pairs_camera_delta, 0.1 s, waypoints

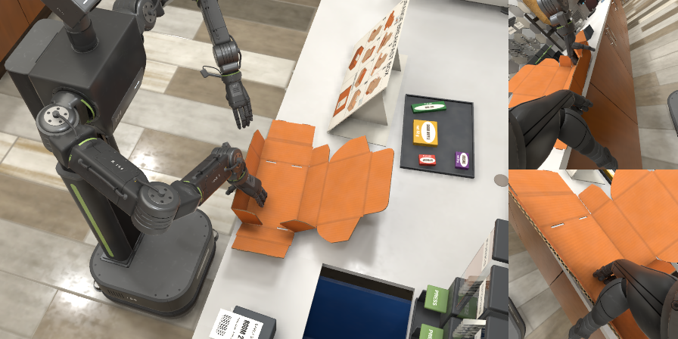R -28 76 1649, -27 54 80, 96 17 21, 81, tips 13 -10 103, 18 88 105, 3 90 105, -11 90 102, -24 88 86. L -59 -177 1807, 4 56 83, -34 -77 54, 81, tips 13 11 103, 18 -89 104, 3 -90 105, -11 -90 102, -24 -88 86. Base. Camera 2323, -3 -56 -83

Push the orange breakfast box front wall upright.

R: position x=+1 y=+4 z=+6 rotation rx=+0.4 ry=-1.0 rz=+1.0 grip=-1 thumb thumb_x=+0 thumb_y=+0 thumb_z=+1 index index_x=+0 index_y=+2 index_z=+0 middle middle_x=+2 middle_y=+19 middle_z=-5 ring ring_x=+0 ring_y=+0 ring_z=+0 little little_x=+0 little_y=+0 little_z=+0 | L: position x=-12 y=+8 z=-7 rotation rx=-0.2 ry=-0.3 rz=+0.1 thumb thumb_x=+0 thumb_y=+0 thumb_z=+0 index index_x=+0 index_y=+0 index_z=+0 middle middle_x=+0 middle_y=+0 middle_z=+0 ring ring_x=+0 ring_y=+0 ring_z=+0 | base forward=+0 left=+0 turn_left=+0.0
